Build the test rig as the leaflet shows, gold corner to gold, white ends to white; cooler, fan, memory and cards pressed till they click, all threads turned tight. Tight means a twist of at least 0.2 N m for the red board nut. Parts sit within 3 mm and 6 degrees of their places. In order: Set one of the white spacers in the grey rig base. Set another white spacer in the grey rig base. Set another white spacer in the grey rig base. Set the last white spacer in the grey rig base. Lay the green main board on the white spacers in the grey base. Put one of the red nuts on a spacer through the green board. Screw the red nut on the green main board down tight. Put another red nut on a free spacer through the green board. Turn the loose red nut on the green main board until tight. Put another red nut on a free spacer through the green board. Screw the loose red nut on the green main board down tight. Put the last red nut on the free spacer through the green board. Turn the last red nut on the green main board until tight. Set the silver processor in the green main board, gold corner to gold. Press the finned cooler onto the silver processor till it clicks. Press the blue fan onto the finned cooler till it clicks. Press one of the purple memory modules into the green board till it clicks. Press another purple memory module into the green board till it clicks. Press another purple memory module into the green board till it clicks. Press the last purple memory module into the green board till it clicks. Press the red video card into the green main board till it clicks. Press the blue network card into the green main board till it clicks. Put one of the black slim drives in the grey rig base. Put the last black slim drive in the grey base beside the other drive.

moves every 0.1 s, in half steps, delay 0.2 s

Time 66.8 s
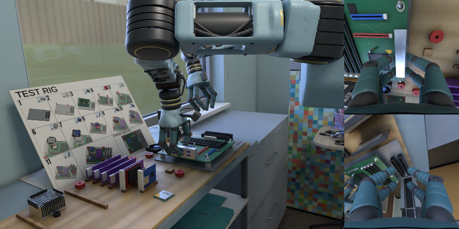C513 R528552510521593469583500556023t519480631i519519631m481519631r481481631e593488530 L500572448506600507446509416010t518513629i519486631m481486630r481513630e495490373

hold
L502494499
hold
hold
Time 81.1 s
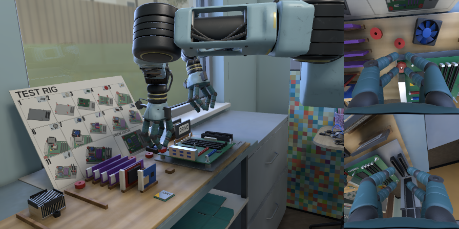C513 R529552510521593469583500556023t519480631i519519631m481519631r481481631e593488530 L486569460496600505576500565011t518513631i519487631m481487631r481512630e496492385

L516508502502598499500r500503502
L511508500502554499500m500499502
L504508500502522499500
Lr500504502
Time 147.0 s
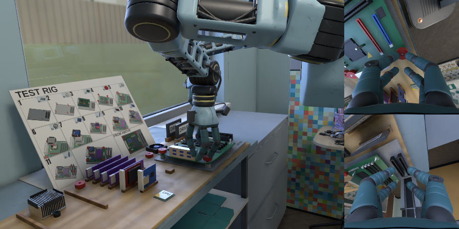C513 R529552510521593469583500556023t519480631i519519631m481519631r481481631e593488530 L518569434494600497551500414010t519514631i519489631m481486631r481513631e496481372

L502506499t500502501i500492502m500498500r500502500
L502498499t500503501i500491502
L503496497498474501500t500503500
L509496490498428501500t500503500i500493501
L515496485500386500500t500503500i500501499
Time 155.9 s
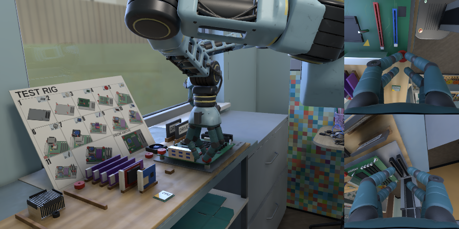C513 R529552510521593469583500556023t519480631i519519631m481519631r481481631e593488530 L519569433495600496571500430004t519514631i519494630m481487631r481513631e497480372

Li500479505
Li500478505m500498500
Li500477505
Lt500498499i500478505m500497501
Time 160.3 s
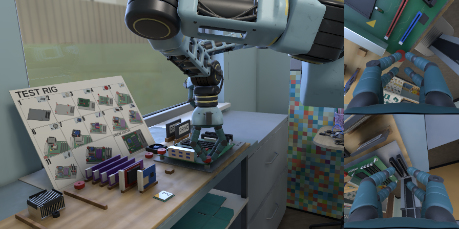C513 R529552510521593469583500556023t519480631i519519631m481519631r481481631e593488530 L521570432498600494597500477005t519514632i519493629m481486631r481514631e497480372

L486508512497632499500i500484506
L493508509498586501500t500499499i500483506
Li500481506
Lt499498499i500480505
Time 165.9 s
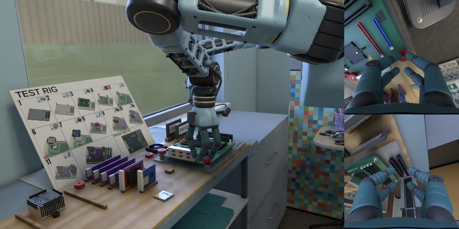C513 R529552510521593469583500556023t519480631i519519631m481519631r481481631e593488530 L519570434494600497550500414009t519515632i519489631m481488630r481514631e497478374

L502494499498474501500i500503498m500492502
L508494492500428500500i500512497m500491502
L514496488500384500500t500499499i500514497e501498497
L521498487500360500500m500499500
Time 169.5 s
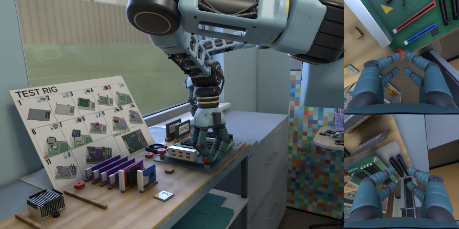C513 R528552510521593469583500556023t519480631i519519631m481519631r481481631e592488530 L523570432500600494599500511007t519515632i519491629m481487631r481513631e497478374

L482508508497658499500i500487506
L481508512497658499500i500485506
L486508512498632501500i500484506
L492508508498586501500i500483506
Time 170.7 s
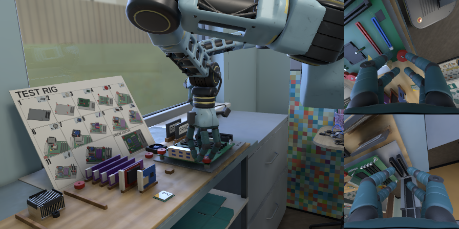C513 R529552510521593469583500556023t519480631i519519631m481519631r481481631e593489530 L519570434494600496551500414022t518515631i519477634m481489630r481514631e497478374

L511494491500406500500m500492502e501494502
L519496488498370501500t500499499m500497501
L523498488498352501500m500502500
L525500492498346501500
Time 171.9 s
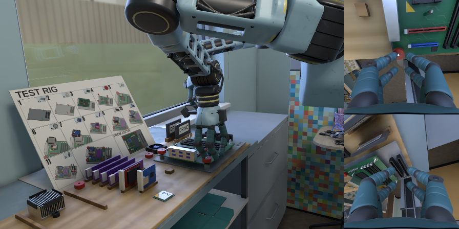C513 R528552510521593469583500556023t519480631i519519631m481519631r481481631e593488530 L526569435507600498542500591015t518515631i519484631m481485631r481515631e497477374

L500500520500344500500m500501500
L495500519500344500500t500493497i500511496m500512495r500488495
L490500517500346500500t500483492i500526487m500527486r500474486
L485500515500346500500t500475486i500537475m500538474r500462475
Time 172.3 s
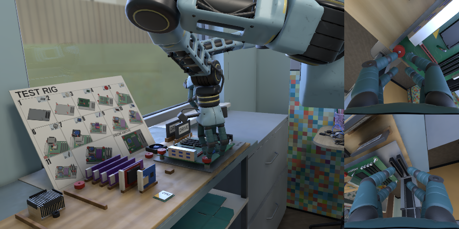C513 R528552510521593469583500556023t519480631i519519631m481519631r481481631e593488530 L526569438506600503455500589012t518514630i519486630m481486631r481514630e497477375

L483500511500352500500i500530479m500530478r500470479e500496506
L488506507500394500500t500508504i500490505m500491504r500509504
L494510502500448500500i500489505m500490504r500510504
L507510497500526500500t501508504i500489505r500510504
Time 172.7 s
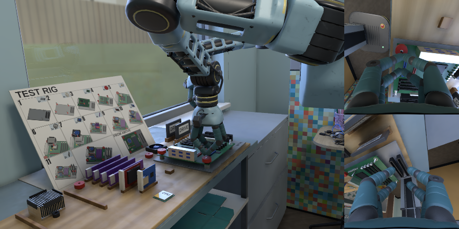C513 R528552510521593469583500556023t519480631i519519631m481519631r481481631e593488530 L523570441502600507404500529000t518507627i519496627m481495628r481505627e497477376

L514508492500590500500t501507503
L518508486500632500500i500492503r500503501e498506501
L516508482501650497500t500507503i500491503r500501500e499506498
L513510479501656497500t499507503e498506496
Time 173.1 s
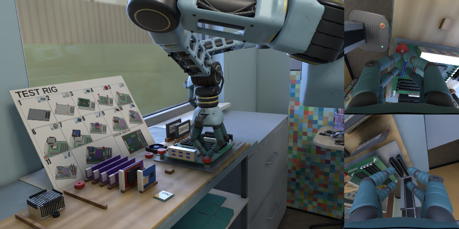C513 R529552510521593469583500556023t519480631i519519631m481519631r481481631e593488530 L525570440503600505418500557004t519510629i519490629m481486631r481515631e497477376

L508510477501658497500t499503501i500492503r500499500e498508494
L501510476502658499500t500498500i500494504m500501500e498508494
L496510474502658499500t500497499e498508494
L488510477501658497500e498506494
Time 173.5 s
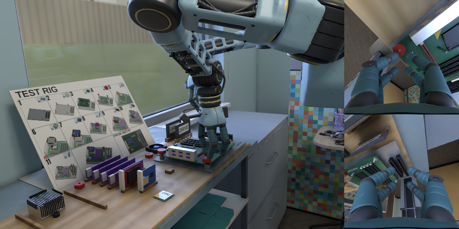C513 R529552510521593469583500556023t519480631i519519631m481519631r481481631e593488530 L528570437506600500492500600014t518516632i519485630m481486631r481514631e497477376

L481512480501658497500e498506494
L474512485501658497500i500498503e498506496
L477512486500660496500e498504496
L477512492498660496500e498504501
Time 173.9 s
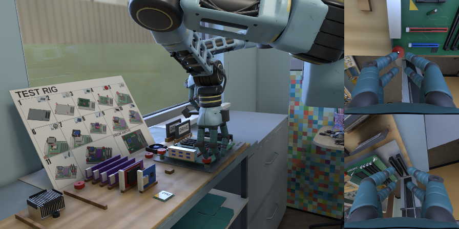C513 R529552510521593469583500556023t519480631i519519631m481519631r481481631e592488530 L525570433503600494579501562010t519514631i519487631m481486631r481514631e497477375

L479512496498660496500e499504503
L478512500498658496500e500504504
L480512504499658498500i500493504e500504504
L482510510499658498500i500492504e500504511
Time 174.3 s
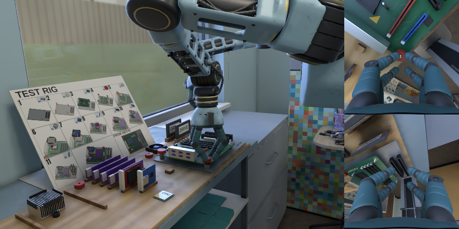C513 R528552510521593469583500556023t519480631i519519631m481519631r481481631e593488530 L521570432498600494597501478008t519514631i519490630m481486631r481514631e497476375

L486510512497652499500i500490504e499500509
L491510510497610499500i500493503
L493508503498562501500i500500499
Li500504498
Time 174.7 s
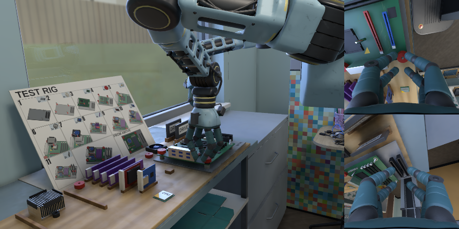C513 R529552510521593469583500556023t519480631i519519631m481519631r481481631e593488530 L519570434495600496559500420015t519514630i519482634m481488631r481514631e498476375

Lt499500501m500495502
Li500503498m500494502
Lm500493502
L498498501498500501500m500492502
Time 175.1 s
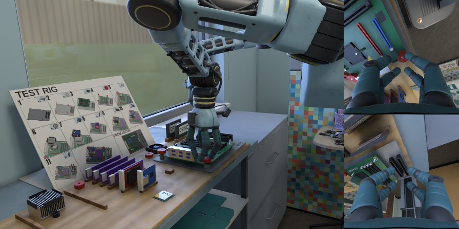C513 R529552510521593469583500556023t519480631i519519631m481519631r481481631e593488530 L519570434495600497551500414011t519514631i519486632m481491630r481514631e498476375

L500480500500494500500t498500501m500491503
L503468501500470500500t498504501i500497500m500487503r500503500
L508466503500434500500m500488502
L512476504498400501500t500502499i500497500m500494500
L513486505498378501500t501501499m500501499e502494514
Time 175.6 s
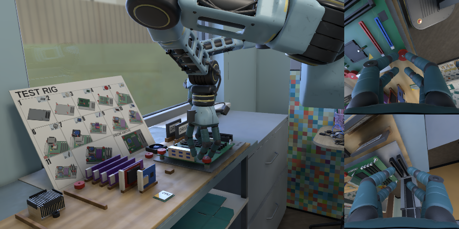C513 R528552510521593469583500556023t519480631i519519631m481519631r481481631e593488530 L519567434495600496559500419014t518516632i519486631m481482632r481515631e498475374

L512494508500368500500t501500499m500504499e502494514
L511498506500364500500m500504499e503492512
L511500506500362500500e501498508
L511498506498362501500m500502500e500498504
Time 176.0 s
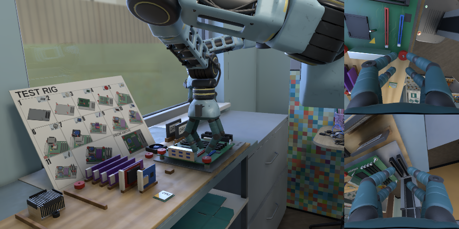C513 R528552510521593469583500556023t519480631i519519631m481519631r481481631e593488530 L521565435499600494597499474017t518517631i519484631m481481631r481517631e498473376

L511498506498362501500e501496502
L511498506500362500500m500501500
L511500506500362500500
L511498506500362500500
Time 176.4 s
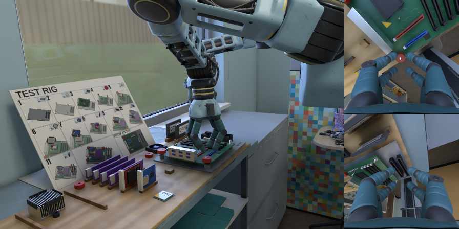C513 R528552510521593469583500556023t519480631i519519631m481519631r481481631e593488530 L522565436504600494586499551017t518517631i519484631m481483631r481517631e499473376

L512500504498362501500e503490501
L512498504498362501500e500500494
L512500504500364500500e497510493
L511502506500366500500e498508494
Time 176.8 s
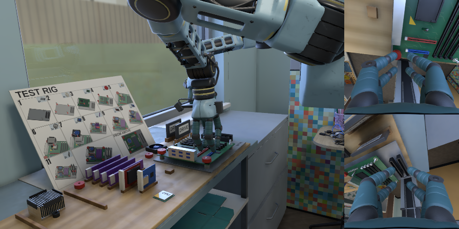C513 R528552510521593469583500556023t519480631i519519631m481519631r481481631e593488530 L524565438507600499525500597017t518517631i519484631m481483631r481517631e499472376

L510510504500384500500
L508520503500416500500
L505522502500448500500e494518507
L504516500
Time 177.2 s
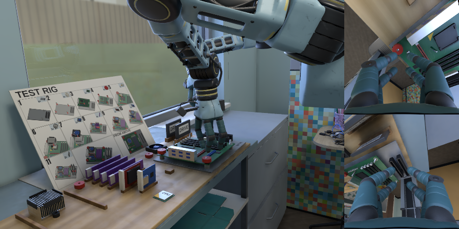C513 R528552510521593469583500556023t519480631i519519631m481519631r481481631e593488530 L526566439506600503455500589017t518517631i519483631m481483631r481517631e499473375

L502508499
hold
hold
hold
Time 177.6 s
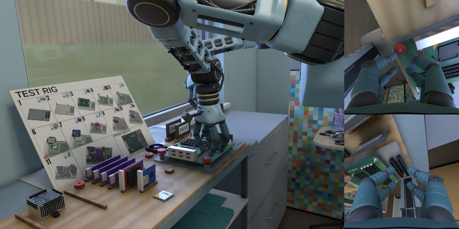C513 R528552510521593469583500556023t519480631i519519631m481519631r481481631e593488530 L526568439506600504441500581017t518517631i519483631m481483631r481517631e498475376

L499506492e496512491
L496512486e494520485
L496516486e493524483
L501514491e494526492
L501510497
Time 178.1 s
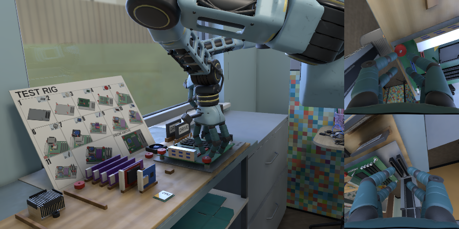C513 R528552510521593469583500556023t519480631i519519631m481519631r481481631e593488530 L525569438506600504441500581017t518517631i519483631m481483631r481517631e497477374

hold
hold
L501504497t500501501i500503501m500505500r500495500
hold
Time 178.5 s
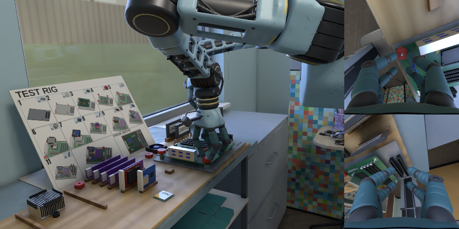C513 R529552510521593469583500556023t519480631i519519631m481519631r481481631e593488530 L525571437505600504441500581017t518517631i519484631m481483631r481517631e497479373

Lt500501500i500504500m500505500r500495500
Li500505500m500505500r500495500
Li500505500m500505500r500495500
Lm500505500r500495500
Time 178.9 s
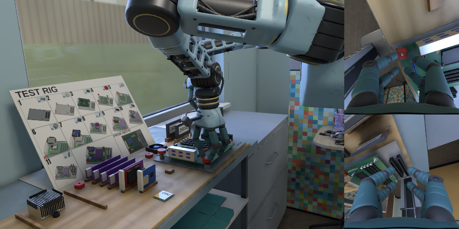C513 R529552510521593469583500556023t519480631i519519631m481519631r481481631e593488530 L525570437505600504441500581017t518518631i519485631m481488631r481512631e497479373

Li500505500m500505500r500495500
Li500506500m500505500r500495500
hold
Li500502499m500502499r500499499
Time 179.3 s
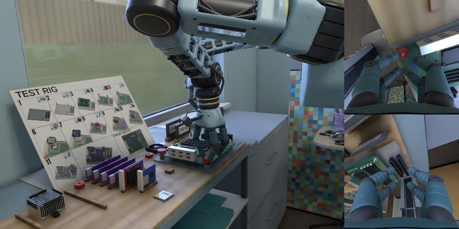C513 R529552510521593469583500556023t519480631i519519631m481519631r481481631e593488530 L526570437505600504441500581016t518519631i519487632m481493631r481507631e497479373

Lt500488496i500519491m500518490r500482490
Lt500477490i500534479m500533477r500467477
L500506500502502499500t500470483i500543467m500541464r500459464
L500506500502514499500i500541468m500540465r500460465
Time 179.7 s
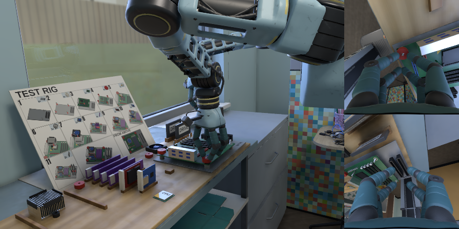C513 R529552510521593469583500556023t519480631i519519631m481519631r481481631e593488530 L526570437505600504441500581009t518515630i519489630m481495631r481505631e497479373

L501506497502528499500t500474485r500461466
L503506497502540499500
L502506495502546499500
L502506495502548499500
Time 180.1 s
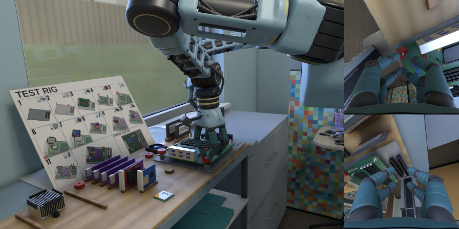C513 R529552510521593469583500556023t519480631i519519631m481519631r481481631e593488530 L526570437506600503451500587009t519515630i519489630m481495631r481505631e497479373

L502506495502548499500
L501506493502548499500
L500506494502548499500
L500506494500548500500
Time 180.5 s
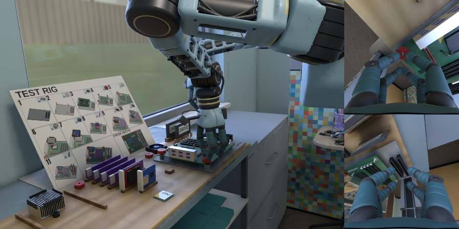C513 R529552510521593469583500556023t519480631i519519631m481519631r481481631e593488530 L526570435507600502474500597009t520515629i519489630m481495631r481505631e497479373

L500506494500548500500e500498504
L500506494502548499500
L498506494502548499500
L498506494502548499500
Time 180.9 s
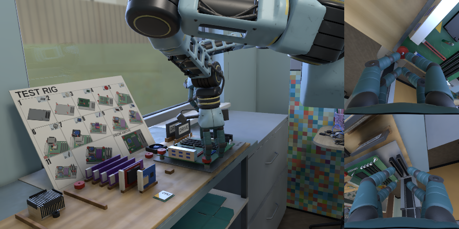C513 R529552510521593469583500556023t519480631i519519631m481519631r481481631e593488530 L527570434507600499500501600008t519514629i519490630m481495631r481505631e497479373

L496506495502550499500
L496506495502550499500
L496506495502546499500
L497506497502534499500
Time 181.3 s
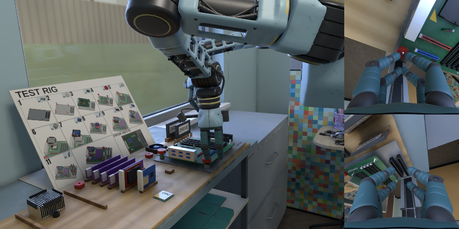C513 R529552510521593469583500556023t519480631i519519631m481519631r481481631e593488530 L526570433507600498526500597008t519514629i519490630m481495631r481505631e497479372

hold
hold
L499506503
hold
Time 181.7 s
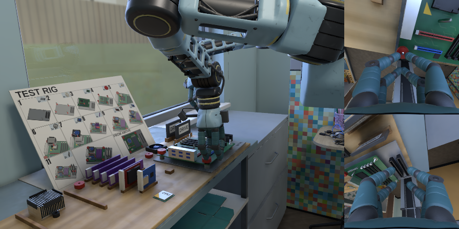C513 R529552510521593469583500556023t519480631i519519631m481519631r481481631e593488530 L526570432506600497539500592008t519514629i519490630m481495631r481505631e497479372

hold
L500500500500500500500
hold
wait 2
L502500499500500500500
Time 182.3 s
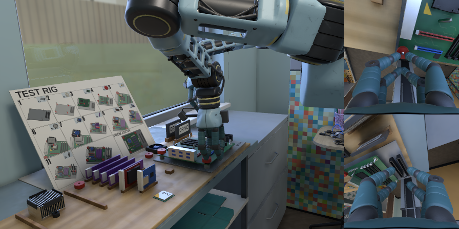C513 R528552510521593469583500556023t519480631i519519631m481519631r481481631e593488530 L526570432506600497538501593008t519514629i519490630m481495631r481505631e497479372

hold
Lm500539465r500462466
Lm500538465r500463466
L502500499500500500500m500537466
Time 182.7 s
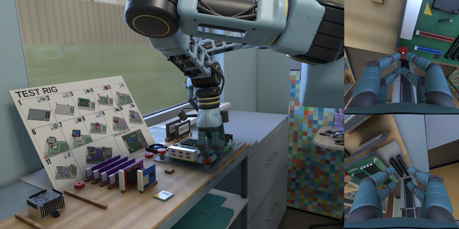C513 R528552510521593469583500556023t519480631i519519631m481519631r481481631e593488530 L526570432506600497537501593008t519514629i519490630m481496631r481505630e497479372

Lr500464466
Lm500536466
Lm500535466r500465467
Li500540469m500534467r500466467
Lt499480490i500532478m500526477r500475477
Lt499491498i500513493m500504494r500496494
Lt499501502i500496500m500484502r500516502
